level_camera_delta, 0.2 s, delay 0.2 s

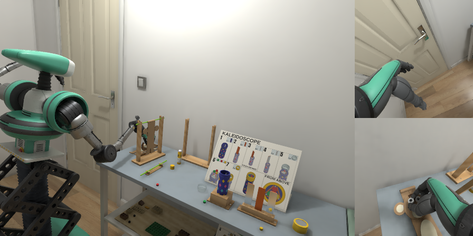R -152 649 1570, -7 91 40, 98 -1 19, 6, tips 15 32 124, 15 60 126, 7 45 65, -10 42 58, -22 41 52. L -864 298 1707, 0 100 0, -56 0 -83, 96, tips 15 12 123, 21 -106 124, 4 -106 125, -13 -107 122, -28 -104 102. Base. Camera 677, 2 27 96, 100 -8 0

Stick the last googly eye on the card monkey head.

R500503500500500500494t501508498i501493498r500500500l501499501 L500500500 B500500500
